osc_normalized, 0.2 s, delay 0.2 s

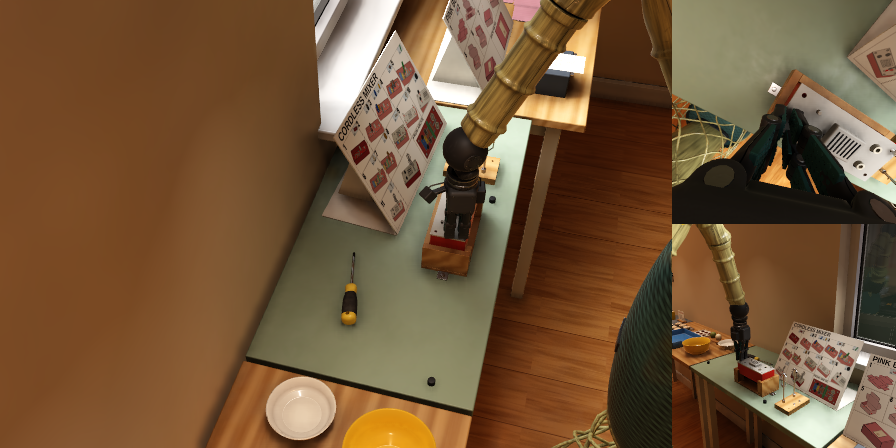R 564 -219 131, 0 -1 -100, 38 -93 1, 8. Base. Camera 286 888 1393, 31 -60 -74, -91 -42 -4

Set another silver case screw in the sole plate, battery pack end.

[0.000, 0.003, -0.025, 0.000, 0.000, 0.000, 1.00, 0.000, 0.000, 0.000]
